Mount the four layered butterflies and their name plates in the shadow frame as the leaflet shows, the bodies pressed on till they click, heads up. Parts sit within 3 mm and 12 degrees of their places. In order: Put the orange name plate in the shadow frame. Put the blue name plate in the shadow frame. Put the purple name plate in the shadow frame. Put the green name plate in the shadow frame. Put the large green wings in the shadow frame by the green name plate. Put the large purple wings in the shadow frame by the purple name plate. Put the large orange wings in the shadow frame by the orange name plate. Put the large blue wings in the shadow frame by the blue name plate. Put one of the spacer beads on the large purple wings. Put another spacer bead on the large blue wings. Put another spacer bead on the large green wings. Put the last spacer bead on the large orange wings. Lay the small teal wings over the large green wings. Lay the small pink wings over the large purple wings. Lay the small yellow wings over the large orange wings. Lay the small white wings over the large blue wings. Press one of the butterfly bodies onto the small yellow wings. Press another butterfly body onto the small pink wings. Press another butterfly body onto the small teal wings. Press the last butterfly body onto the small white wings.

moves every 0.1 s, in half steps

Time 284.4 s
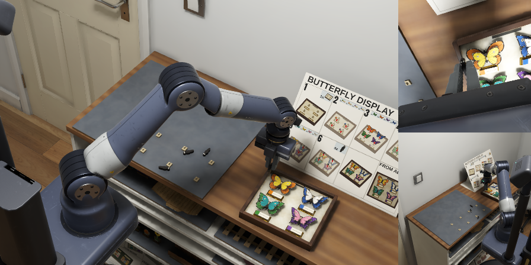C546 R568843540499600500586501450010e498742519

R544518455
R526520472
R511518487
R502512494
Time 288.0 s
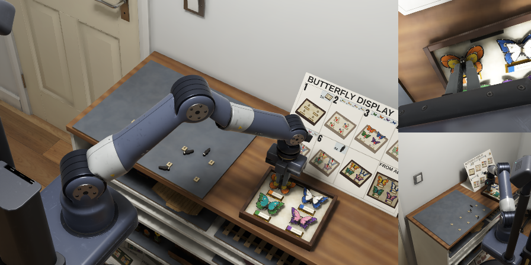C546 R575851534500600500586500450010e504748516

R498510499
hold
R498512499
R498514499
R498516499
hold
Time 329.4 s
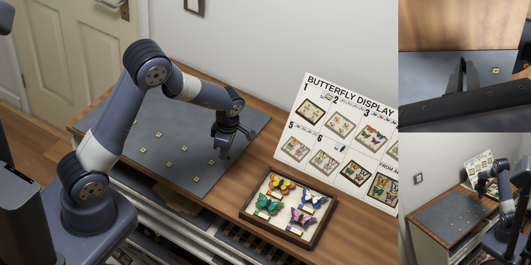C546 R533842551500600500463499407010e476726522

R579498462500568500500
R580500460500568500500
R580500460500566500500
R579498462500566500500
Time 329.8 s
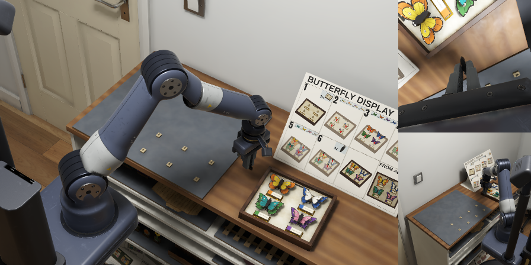C546 R551842542499600500422499438010e487731519

R579498462498566499500
R579498462498566499500
R579500462501566498500
R579500462501566498500
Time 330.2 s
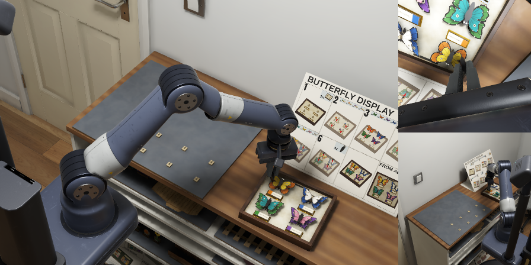C546 R569842534499600500401499484010e497739516

R580498460498568499500
R579500462498568499500
R578504464501564498500
R577508463501556498500
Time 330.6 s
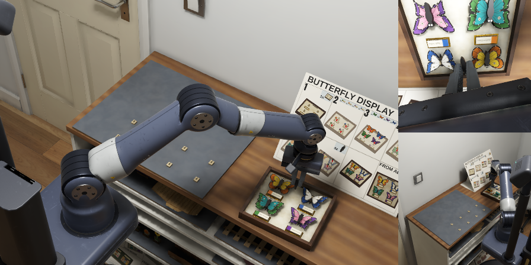C546 R587843525499600500406499534010e508751512

R570512465498546499500
R551516473498528499500
R534520483501512498500
R516516493
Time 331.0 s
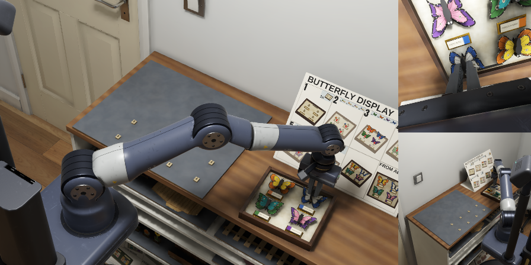C546 R597847520499600500414499550010e516765510

R503512497
hold
R498500499
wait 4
R497496501
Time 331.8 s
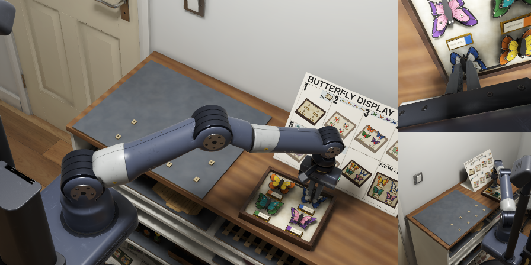C546 R597848520499600500413500550010e516766510

R495496502
hold
R498498499
hold
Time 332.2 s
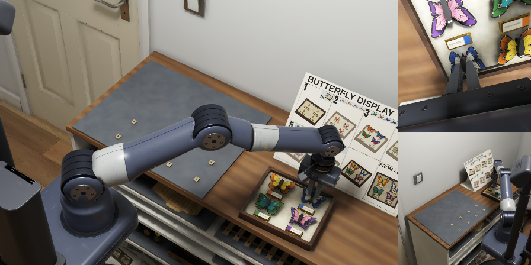C546 R597848520499600500413500550010e516766510

hold
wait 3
R498500499
R497502501
R497502501
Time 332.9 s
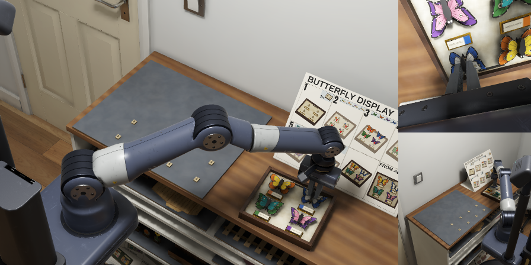C546 R597849520499600500413500550010e516766510

R497502501
R498502499
R498504499
hold
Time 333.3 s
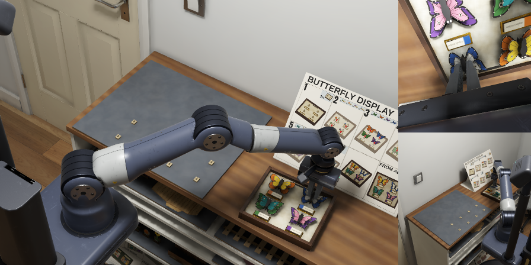C546 R597850520499600500413500550010e516767510

R498502499
R498502499
R498502499
R498500499
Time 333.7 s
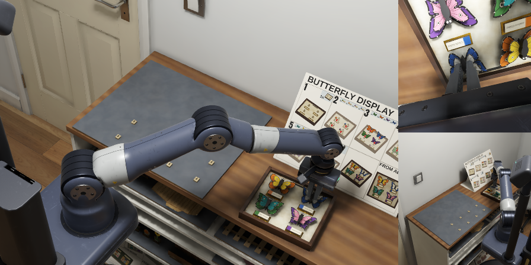C546 R597850520499600500413500550010e517767510

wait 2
R498498499
R498500499
R498504499
R498506499
R498508499
R498510499
hold
R498512499
R498514499
R498516499
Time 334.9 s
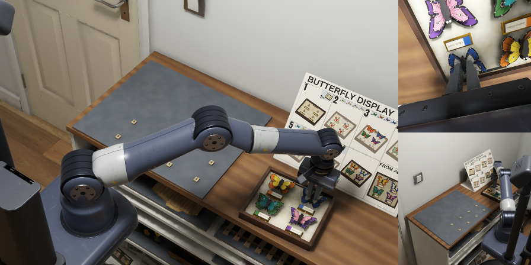C546 R597851520500600500413500550010e517767510

hold
R500500500500500500500
hold
hold
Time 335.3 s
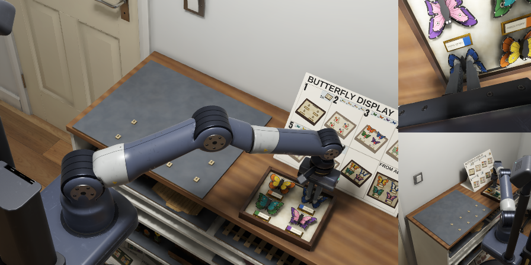C546 R597851520499600500413500550010e517767510

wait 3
R498498499
R498498499500500500500
hold
R498496499
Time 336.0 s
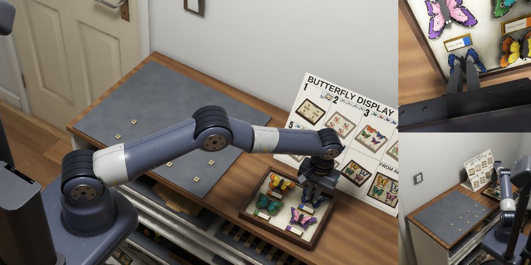C546 R597851520499600499413500550010e517767510

hold
hold
hold
R498494499
hold
R498498499
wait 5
R498498499500500500510
R498498499500500500507
hold
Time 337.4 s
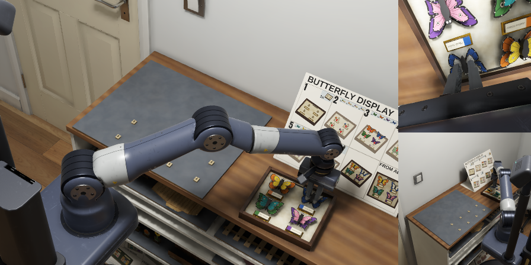C546 R597851520499600499413500550017e517767510

hold
R498496499
R498486499
R497472501
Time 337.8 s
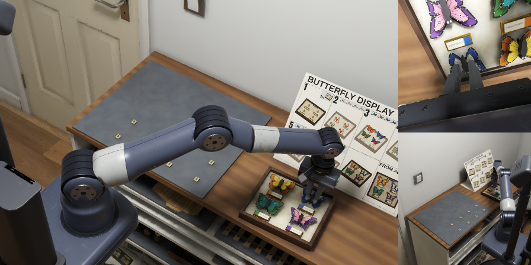C546 R597849520499600499413499550017e517767510

R495452502
R490434509500500500540
R476424529500500500540
R459428549500500500540
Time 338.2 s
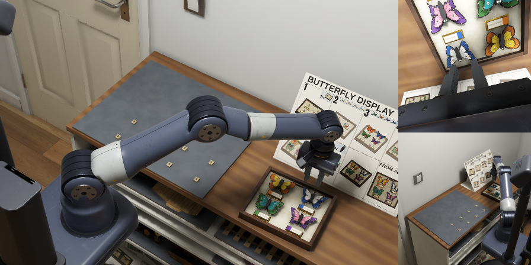C546 R594835525499600499413500550031e513760511

R446444567500500500534
R440458577
R436470582
R435478584
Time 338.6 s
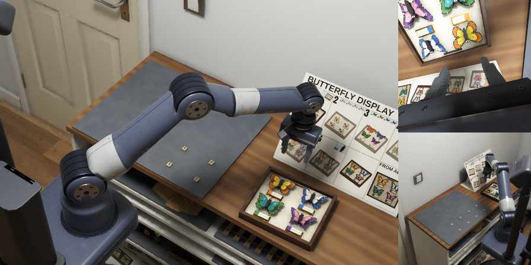C546 R582827540500600499413500550060e503747518

R439482579
R445484569
R456488552
R468490537
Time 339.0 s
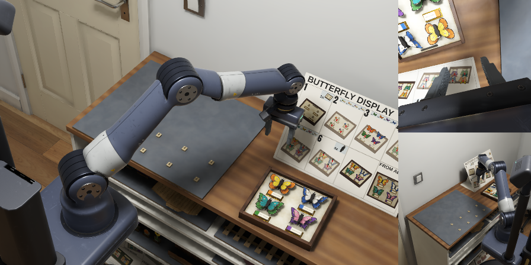C546 R570824556500600499413500550060e496741525

R480494522
R489496513
hold
R497498501
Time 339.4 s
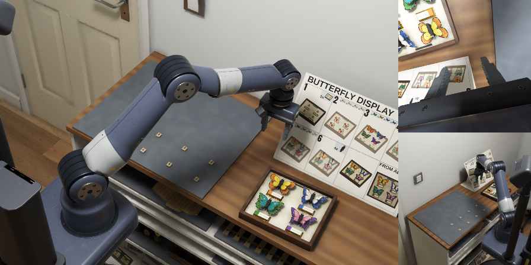C546 R568823559499600499413500550060e494740526

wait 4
R499500497
R500500496
hold
hold
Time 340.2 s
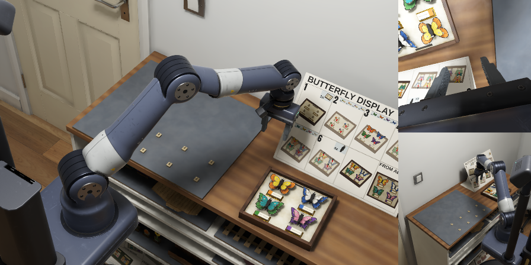C546 R568823559499600499413500550060e494740526

hold
hold
hold
hold
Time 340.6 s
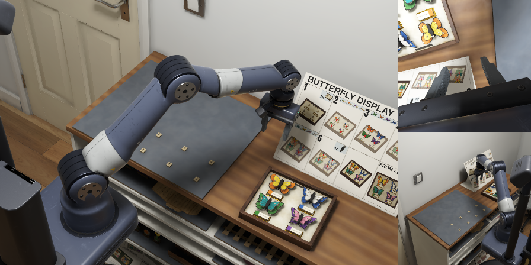C546 R568823559499600499413500550060e494740526

hold
hold
hold
hold
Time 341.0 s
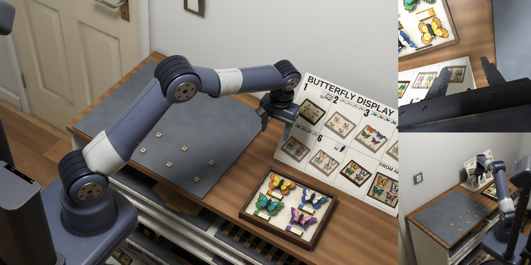C546 R568823559499600499413500550060e494740526

done
